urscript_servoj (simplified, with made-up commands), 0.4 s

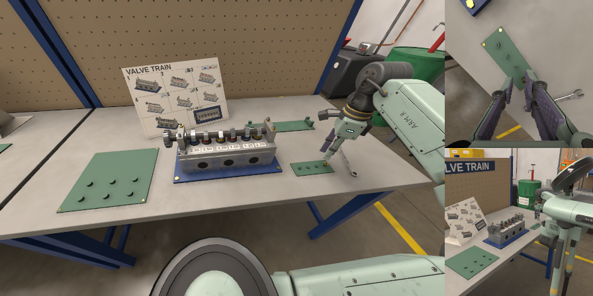R joints 99 105 -77 89 -75 103 -60, 546 -420 85, -1 1 -100, 81 -59 -1, 20. Torso joints 586. Base. Head -7 45. Camera 237 -10 458, 70 -9 -70, -12 -99 0
servoj([1.7304, 1.8252, -1.3431, 1.5584, -1.3074, 1.8004, -1.0518])
rq_move(212)
set_torso([0.586])
set_base([0.000, 0.000, 0.0000])
set_head([-0.1218, 0.7813])

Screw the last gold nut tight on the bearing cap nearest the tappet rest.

servoj([1.7529, 1.8180, -1.4262, 1.5418, -1.3288, 1.7155, -1.2196])
set_head([-0.1207, 0.7806])
